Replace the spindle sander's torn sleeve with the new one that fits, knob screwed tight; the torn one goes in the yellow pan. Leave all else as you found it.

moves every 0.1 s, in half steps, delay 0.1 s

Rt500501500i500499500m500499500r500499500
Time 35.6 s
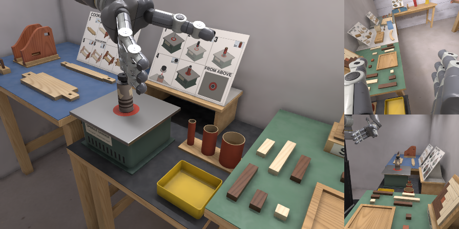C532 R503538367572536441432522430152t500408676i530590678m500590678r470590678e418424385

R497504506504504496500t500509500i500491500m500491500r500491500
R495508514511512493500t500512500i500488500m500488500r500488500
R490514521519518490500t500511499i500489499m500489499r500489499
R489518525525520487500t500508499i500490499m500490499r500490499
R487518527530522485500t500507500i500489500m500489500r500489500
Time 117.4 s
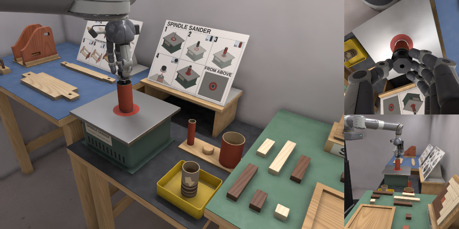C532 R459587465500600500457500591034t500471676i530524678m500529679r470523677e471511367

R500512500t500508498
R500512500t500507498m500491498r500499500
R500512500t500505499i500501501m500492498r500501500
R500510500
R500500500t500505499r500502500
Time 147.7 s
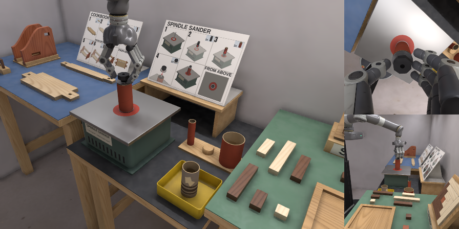C532 R458591465500600500600500503047t500463676i530534678m500534678r470535678e470497371

R498500500500398500500
R500500500500398500500e503544494
R500500500500398500500
R500500498500398500500e498550496
R500500500500398500500
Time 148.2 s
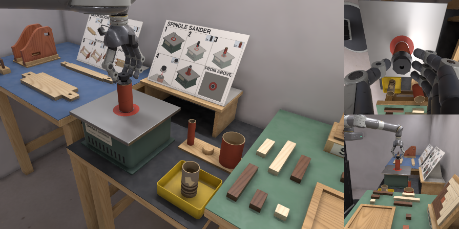C532 R458591465500600500553500585047t500463676i530534678m500534678r470535678e471509368

R500502500500400500500e496546498
R500502500500426498500
R500500500500468498500
hold
hold
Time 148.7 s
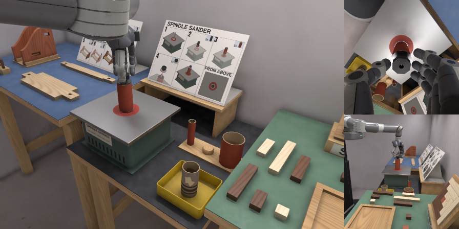C532 R458591465500600500492500600047t500463676i530534678m500534678r470535678e470519367

Rt500501500i500499500r500499500
Rt500505500i500495500m500495500r500495500
hold
Rt500505500i500495500r500495500
R500500498500502500500t500505500i500495500m500496500r500495500
Rt500505500i500495500m500496500r500495500
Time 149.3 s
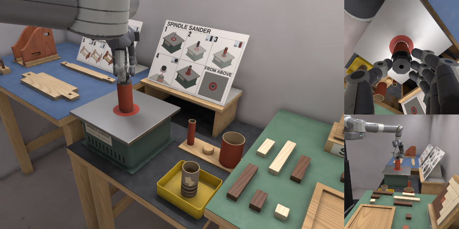C532 R458591465500600500493500600038t500468676i530529678m500530678r470530678e470519367

R500498498500502500500t500501500i500499500m500501500r500501500
R500500498500508500500t500509497i500497499m500495499r500497499
R500500500500518500500t500517494i500493497m500490497r500493498
R498500500500552500500t500520493i500491497m500487497r500490497e501482506
R498498502500586502500t500517494m500488497r500493498
